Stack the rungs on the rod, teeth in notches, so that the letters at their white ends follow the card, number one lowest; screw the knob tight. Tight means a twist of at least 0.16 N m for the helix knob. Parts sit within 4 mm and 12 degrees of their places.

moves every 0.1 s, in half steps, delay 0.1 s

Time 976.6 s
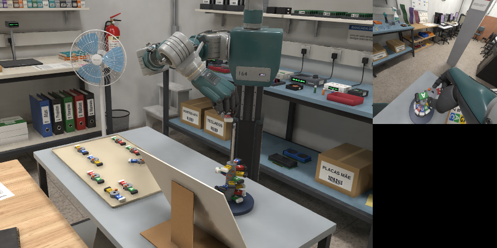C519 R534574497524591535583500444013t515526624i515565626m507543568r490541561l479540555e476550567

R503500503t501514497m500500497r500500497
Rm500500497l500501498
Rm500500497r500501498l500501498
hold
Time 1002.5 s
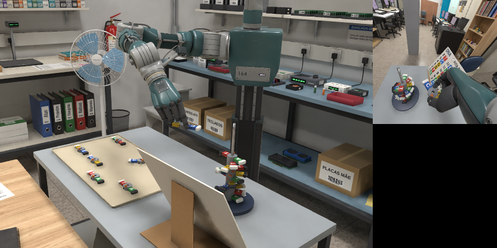C519 R510580499541591512527500404013t516528624i515566625m507545563r490543556l478541551e454533594

R626454489500486500500e542468445
R617476491500492500500e542476448
R589492494e531484464
R558498496
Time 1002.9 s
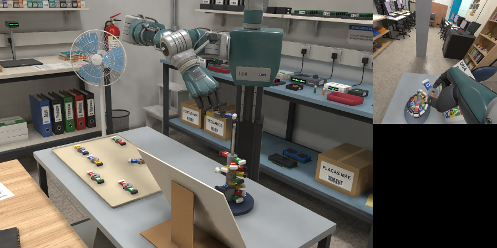C519 R533574497539591515534501406013t516528624i515566625m507545563r490543556l478541551e462526584

R528500500499500499500
R513500502
R507500501
hold
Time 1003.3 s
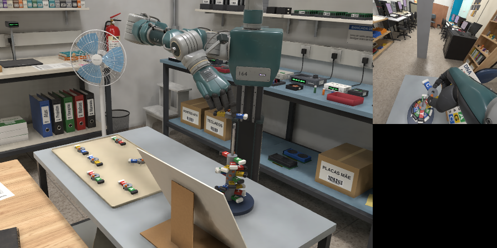C519 R536574496540591514534500406013t516528624i515566625m507545563r490543556l478541551e464526582

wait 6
R503500503
hold
hold
hold
hold
hold
R507502507
R511506511
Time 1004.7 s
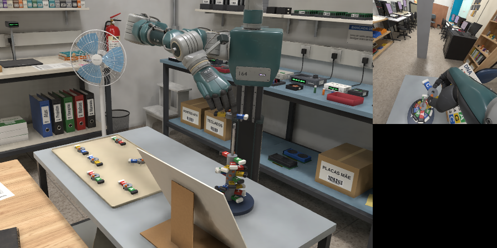C519 R536574496540591514534500406013t516528624i515566625m507545563r490543556l478541551e464526582

R514510517
R517512520
R517514517
R513516513
